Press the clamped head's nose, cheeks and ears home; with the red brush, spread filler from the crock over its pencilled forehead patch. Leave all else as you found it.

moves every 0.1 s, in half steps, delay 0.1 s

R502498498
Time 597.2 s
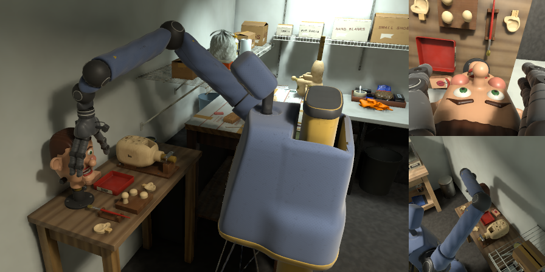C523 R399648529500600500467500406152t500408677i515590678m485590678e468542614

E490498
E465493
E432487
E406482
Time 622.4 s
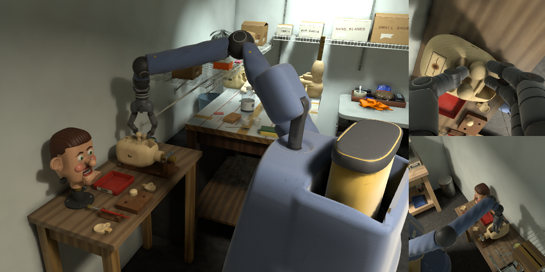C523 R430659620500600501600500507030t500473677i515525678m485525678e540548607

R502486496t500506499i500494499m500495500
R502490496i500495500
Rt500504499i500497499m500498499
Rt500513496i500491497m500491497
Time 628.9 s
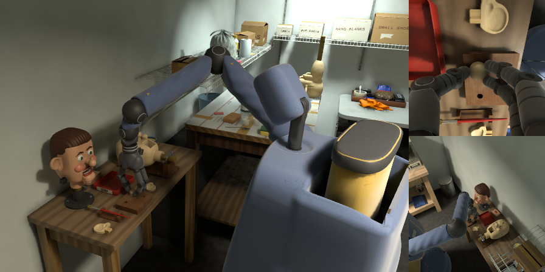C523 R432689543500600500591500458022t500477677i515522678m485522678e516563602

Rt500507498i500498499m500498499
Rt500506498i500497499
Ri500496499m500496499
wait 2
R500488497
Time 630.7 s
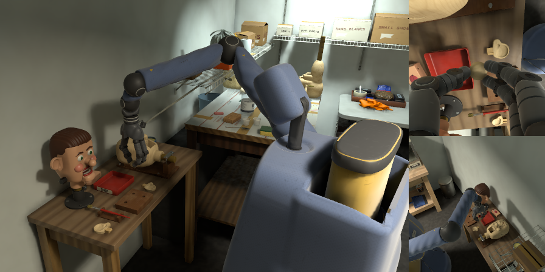C523 R428666569500600499583500444021t500478677i515522678m485521678e530553605

R490438583501514499500e513466482
R490444577503514500500e512458472
R493452569503512500500e506474480
R493466563503512500500e499494493
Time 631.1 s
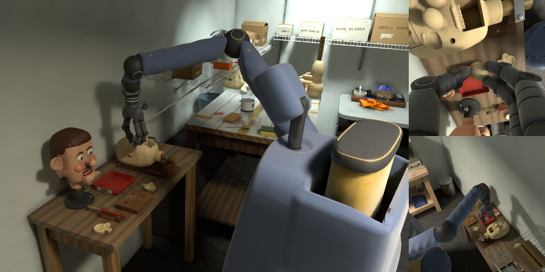C523 R426652588500600499576499435021t500478677i515522678m485521678e535545602

R492478559503512500500e494502500
R494494549500510500500e491508502
R494502535500506500500e491512505
R498504518
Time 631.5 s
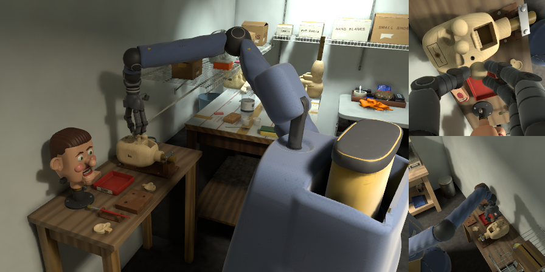C523 R424647601500600499570499429021t500478677i515522678m485521678e535544602

R500498503503502500500
hold
hold
R500518497
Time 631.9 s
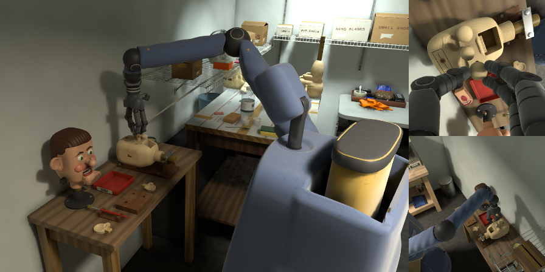C523 R424648604500600500569500428021t500478677i515522678m485521678e535545602

R497536497
R497538497
R499530496
R500518497501500501500
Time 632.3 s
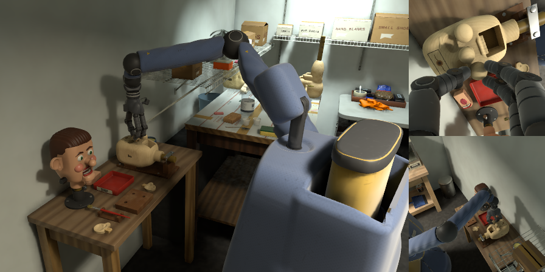C523 R424654604500600500569500428021t500478677i515522678m485521678e534548604

R503512497
R503510497
R500510497
hold
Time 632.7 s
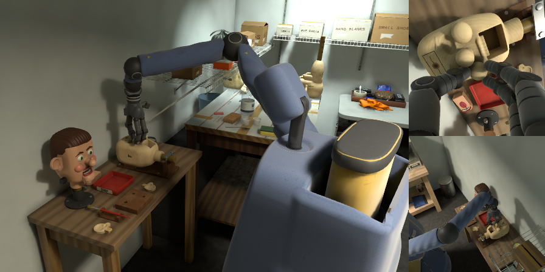C523 R424658604500600500569500428021t500478677i515521678m485521678e534550606

hold
hold
hold
hold
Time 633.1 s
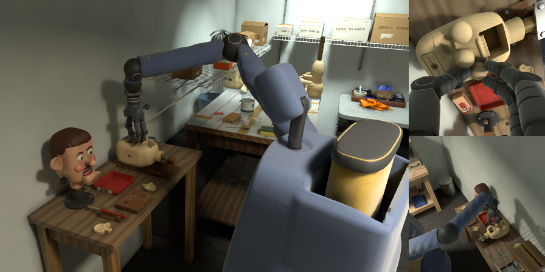C523 R424659604500600500569500428021t500478677i515521678m485521678e534551606

Rt500503499i500498499m500498499
Rt500499500i500499500m500499500
Rt500498500i500502500m500502500
Rt500497500i500503500m500503500
Rt500497500i500504500m500504500
